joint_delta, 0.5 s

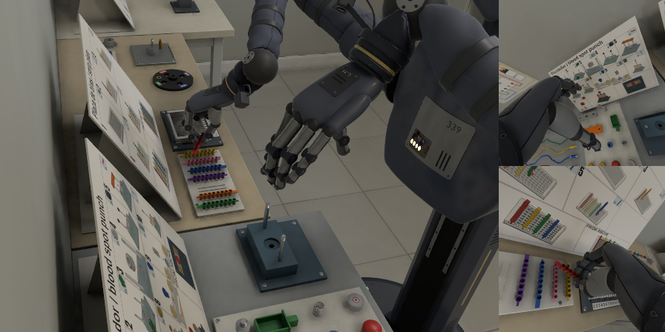R joints -26 111 15 138 52 -75 106, 427 -370 57, 5 -4 -100, 78 -62 6, 4, tips 15 38 124, 24 57 125, 6 57 125, -10 42 56, -22 42 51. L joints 120 30 -76 101 86 -101 69, 494 82 335, 0 0 -100, -100 0 0, 96, tips 15 12 123, 21 -106 124, 4 -106 125, -13 -107 122, -28 -104 102. Torso joints 576. Camera 858 502 742, -43 -66 -61, -87 49 8

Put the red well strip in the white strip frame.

R385603590397699336829496t501513495i499494498m500494497r500499501l501499501
